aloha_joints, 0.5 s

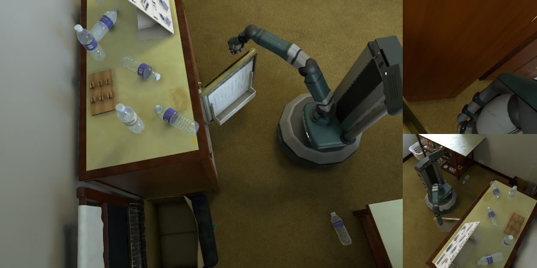R joints 41 29 55 64 4, 555 -407 637, -4 9 -100, 71 -69 -9, 0, tips 15 41 123, 22 51 125, 4 49 125. Torso joints 17. Base. Camera 712 637 2001, 7 -36 -93, -99 10 -12
[0.715, 0.501, 0.968, 1.116, 0.070, 0.00, 0.015, 0.041, 0.123, 0.022, 0.051, 0.125, 0.004, 0.049, 0.125, 0.017, 0.000, 0.000, 0.000]

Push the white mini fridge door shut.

[0.748, 0.606, 0.919, 1.194, -0.001, 0.00, 0.015, 0.043, 0.123, 0.022, 0.049, 0.124, 0.005, 0.048, 0.124, 0.017, 0.000, 0.000, 0.000]
